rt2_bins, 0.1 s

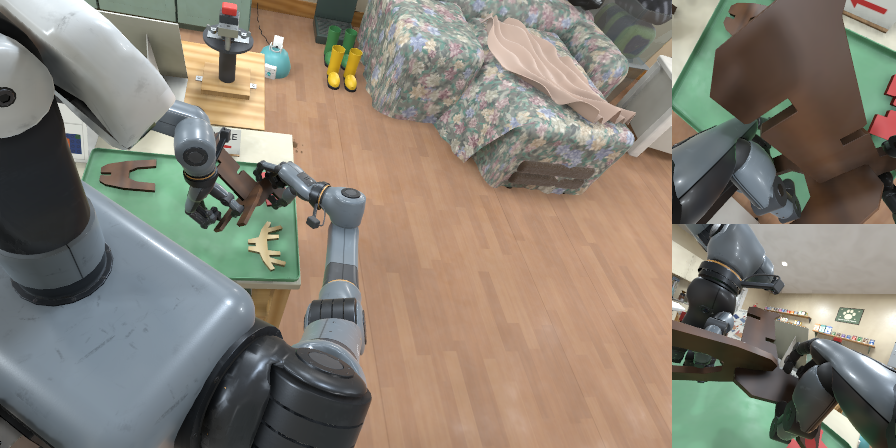R 569 128 105, -18 64 -75, 27 76 59, 20, tips 15 20 108, 26 73 108, 6 40 68, -13 38 63. L 451 140 89, 21 -69 -69, 24 -65 72, 26, tips 17 -17 108, 27 -76 109, 6 -43 74, -13 -40 67. Base. Camera -33 -210 872, 63 14 -77, 48 -84 24

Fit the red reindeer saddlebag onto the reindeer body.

0 128 128 128 128 128 128 240 128 128 128 128 128 128 128 128 128 128 128 128 126 133 132 128 128 130 172 128 132 130 128 124 130 128 128 128 128 128 128 128 128 128
